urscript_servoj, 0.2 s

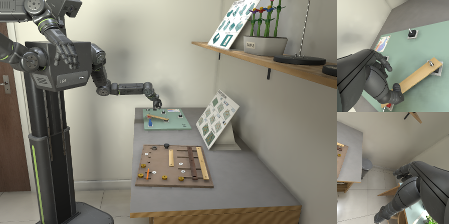R joints -2 123 23 116 -74 62 -141, 453 -306 529, 0 0 -100, 100 0 0, 81, tips 13 -10 103, 18 89 104, 3 90 105, -11 90 102, -24 88 86. L joints -28 30 43 98 10 -72 61, 230 645 86, 3 0 -100, -5 -100 0, 18, tips 14 -18 91, 14 -61 92, 5 -36 62, -8 -34 53, -18 -32 49. Torso joints 864. Base. Camera 1198 -919 657, -47 83 -30, 87 50 3
servoj([-0.0314, 2.1392, 0.4068, 2.0250, -1.2967, 1.0852, -2.4541]) # right
rq_move(0) # right
set_thumb([0.013, -0.010, 0.103]) # right
set_index([0.018, 0.089, 0.104]) # right
set_middle([0.003, 0.090, 0.105]) # right
set_ring([-0.011, 0.090, 0.102]) # right
set_little([-0.024, 0.088, 0.086]) # right
servoj([-0.4940, 0.5246, 0.7516, 1.7041, 0.1681, -1.2559, 1.0580]) # left
rq_move(199) # left
set_thumb([0.014, -0.018, 0.091]) # left
set_index([0.014, -0.061, 0.092]) # left
set_middle([0.005, -0.036, 0.062]) # left
set_ring([-0.008, -0.034, 0.053]) # left
set_little([-0.018, -0.032, 0.049]) # left
set_torso([0.864])
set_base([0.000, 0.000, 0.0000])

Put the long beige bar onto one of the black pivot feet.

servoj([-0.4984, 0.5340, 0.7609, 1.7210, 0.1812, -1.2795, 1.0542]) # left
rq_move(198) # left
set_index([0.013, -0.060, 0.092]) # left
set_ring([-0.008, -0.034, 0.054]) # left
set_little([-0.018, -0.033, 0.050]) # left
set_base([0.000, 0.000, 0.0001])
